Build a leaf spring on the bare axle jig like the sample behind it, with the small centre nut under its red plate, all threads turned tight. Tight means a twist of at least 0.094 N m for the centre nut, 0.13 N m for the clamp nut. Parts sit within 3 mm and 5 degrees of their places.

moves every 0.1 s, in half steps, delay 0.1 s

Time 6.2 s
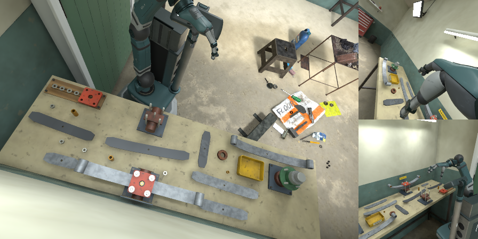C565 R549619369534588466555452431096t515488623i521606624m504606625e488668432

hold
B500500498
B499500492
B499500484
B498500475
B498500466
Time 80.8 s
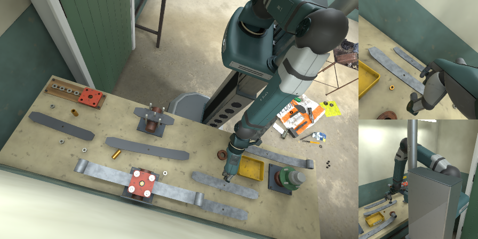C565 R599694274512599497473500404032t515515608i516579608m506544574e600560336

hold
hold
hold
hold
R500506484
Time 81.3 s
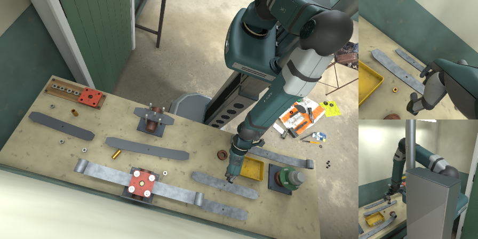C565 R601694273512599497473500404032t515515608i516579608m506544574e602560335

R497512464
R495522434
R494528408
R494534394
R492536390
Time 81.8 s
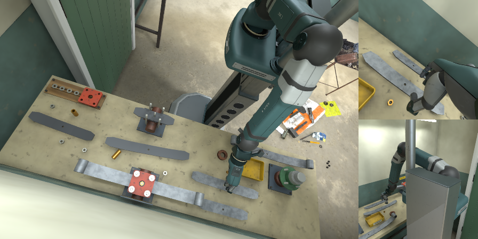C565 R600698261512599497473501404032t515515608i516579608m506544574e602568332

R492536392
R492534396
R495526420
R497516448
R498506474
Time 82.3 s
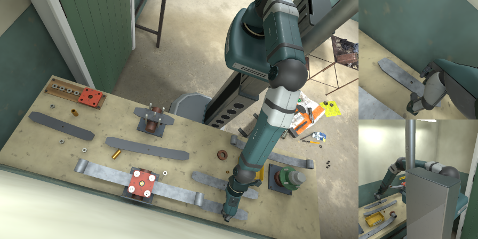C565 R598707235512599498474501404032t515515608i516579608m506544574e602593328

hold
hold
hold
hold
R504512498500498500500
R506526496
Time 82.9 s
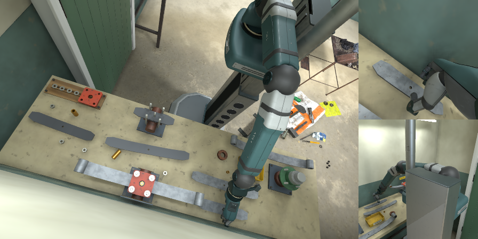C565 R598707231512599497474500404032t515515608i516579608m506544574e602598328

R508536496500498500500
R506536496500498500500
R504532498
R502526498t501504498i501496499
R500522498
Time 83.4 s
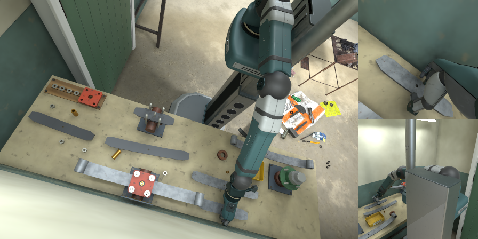C565 R600715231512599497475500403031t515515608i516578608m506544574e603608329

R500518500t501504499i501495500
R500516502t500501500i500498500
Rt500507499i501493498m500500499
Rt501516496i502485494m500500497
Rt502522494i504480491
